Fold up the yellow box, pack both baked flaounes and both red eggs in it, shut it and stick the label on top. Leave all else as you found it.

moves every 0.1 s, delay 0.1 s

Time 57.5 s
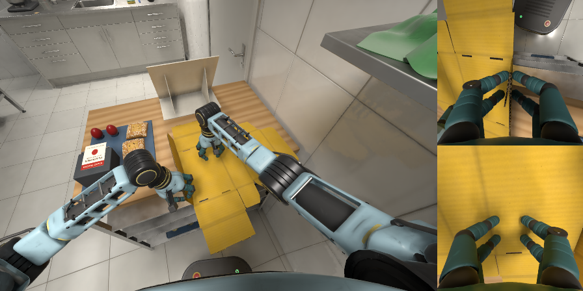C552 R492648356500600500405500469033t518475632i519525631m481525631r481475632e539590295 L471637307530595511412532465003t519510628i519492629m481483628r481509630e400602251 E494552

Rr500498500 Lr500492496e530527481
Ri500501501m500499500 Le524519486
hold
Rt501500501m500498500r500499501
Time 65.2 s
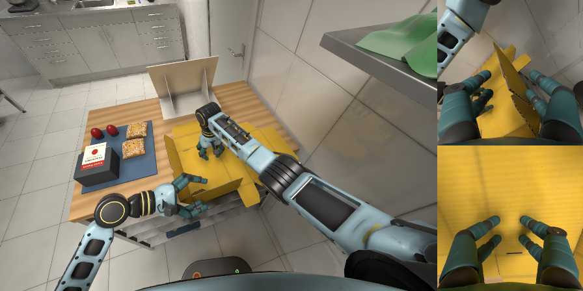C552 R492648356500600500405500469031t519477631i519524631m481523631r481477631e539590296 L487620298585541534497567426061t519538631i519462631m481462631r481536631e417612210 E494552

L513514471519510507500
Rr500501500 L512513473518509507500
Rt499499500 L509510481513507505500r500501500
Ri500499500
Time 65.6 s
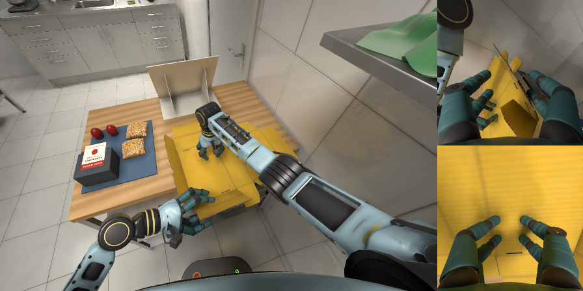C552 R492648356500600500405500469030t519477631i519524632m481523631r481477631e538590296 L491624288585541534484581443061t519538631i519462631m481462631r481537631e415607201 E494552

hold
Rm500502500
hold
hold
R502500500t500488500i500510500m500513500r500489500 L483501494t500502500i500498500m500497500r500503500
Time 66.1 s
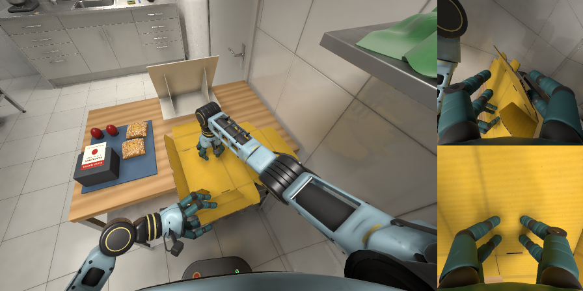C552 R492648356500600500405500469031t518477631i519523631m481523631r481477631e539590296 L491625287585541533482582446061t519538631i519462631m481462631r481538631e414606199 E494552

R502493500t500486500i500512500m500515500r500487500 L465502486e479475480
R502486499t500486500i500514500m500515499r500486500 L451503480i500498500e475465472
R502479497500500501500t500496500i500506500m500506500r500493500 L448503481500500501500m500499500
R513476491498500506500t500502500i500501500m500499500r500499500 L452500500499502506500
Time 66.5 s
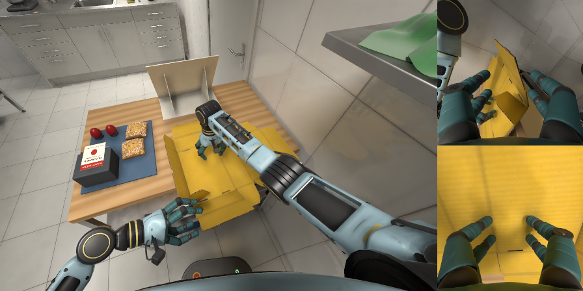C552 R492644355500600500405500469056t518463631i519535631m481537631r481464631e540590295 L477626281585541533481582446064t519540631i519460631m481460631r481540631e407596190 E494552

R527475485496499511500t500504500i500498500m500496500r500502500 L458497524498504512500
R540475481494499515500e542529484 L463495545498506517500
R546474479493499517500r500502500 L465494556497506520500
R548474477493499518500e545522481 L465493559497507522500
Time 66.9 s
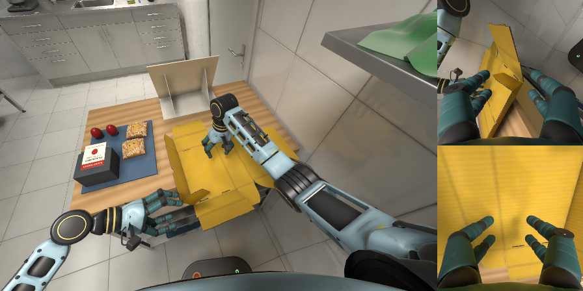C552 R502635350484599495406484469051t518467631i519534631m481534631r481466631e553599291 L463625293579555526465576446064t519540631i519460631m481460631r481540631e396597206 E494552

R548474474493499519500e553513484 L466492558497506522500
R548480468492498518500e562508481 L476492555497507522500
R547488460492498517500e568505475 L489493551497507522500
R546498453492498517500e573502466 L504494548498507522500
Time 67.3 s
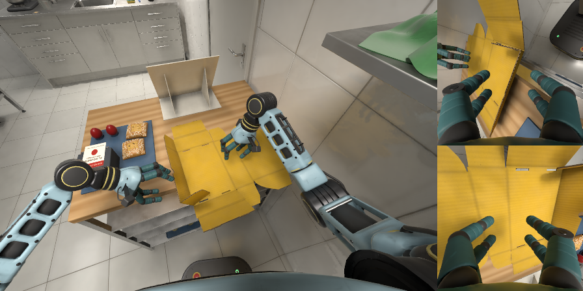C552 R518628339464593488413462469051t518467631i519534631m481534631r481467631e573603283 L454624312564575517442562447064t519540631i519460631m481460631r481540631e390597233 E494552

R545504448493499516500e576495457 L514495546498507522500
R545507445492499516500e571490450 L519495544498507523500
R544507443492498516500 L521495543498507523500
R544507443492498516500 L522495543498507523500
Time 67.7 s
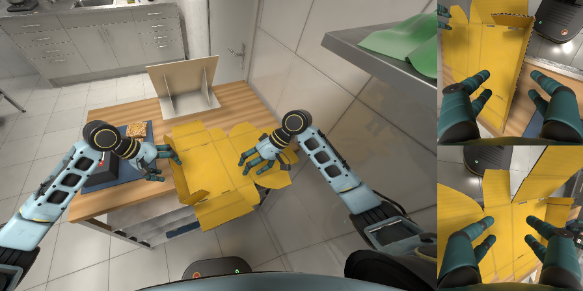C552 R532630321448583481422445472051t518467631i519533631m481534631r481467631e596602266 L458623328544589509424542451064t519540631i519460631m481460631r481540631e398596259 E494552

R541509445493498516500 L523497542498507522500
R531515456494499516500 L526505536498507522500
R519522470494499516500 L531516530498507521500
R508528484494499515500 L536527524498507520500
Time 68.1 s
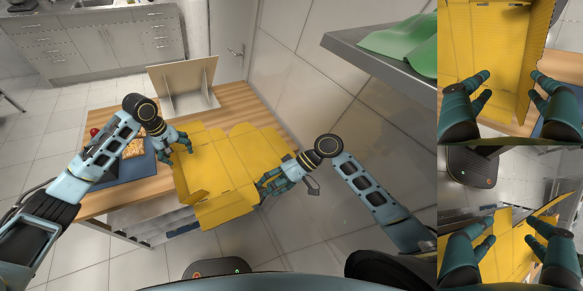C552 R543634306433570476434429475051t518467631i519533631m481534631r481467631e606599247 L466625341520598502412519457064t519540631i519460631m481460631r481540631e412590279 E494552

R500531492494499514500 L538534520499507518500
R496529496495499511500 L532536515500505514500
R496524497497499507500 L525536510500504509500
R496518497 L516535504501502505500
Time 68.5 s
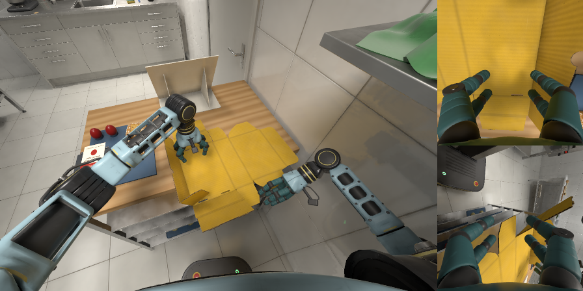C552 R542644303424558471446419479051t518467631i519533631m481534631r481467631e601603245 L476637347501600499407501463064t519540631i519460631m481460631r481540631e429587287 E494552

R495514497500500501500 L510535501
R492511497 L506531499
R488508498 L504526499
R480503499 L503517499
